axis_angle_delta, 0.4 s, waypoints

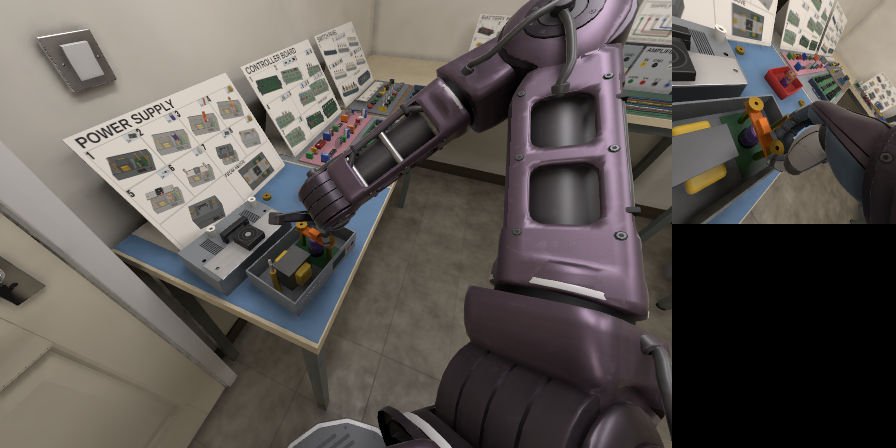R 429 -207 91, -1 1 -100, 84 -55 -1, 26, tips 14 20 105, 20 59 106, 5 59 105, -8 35 47, -18 35 43. Base. Head -31 46. Camera 120 -43 482, 60 -36 -72, -51 -86 0

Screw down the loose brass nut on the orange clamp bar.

position: 0.0 -0.1 0.0; rotation: 0.00 -0.01 1.00 50.1; gripper: 2.5; thumb: -0.1 0.0 0.0; index: 0.0 -0.1 0.0; middle: 0.0 -0.1 0.0; ring: 0.0 -0.1 0.6; little: 0.0 -0.2 0.6
base: 0.0 0.0 0.0
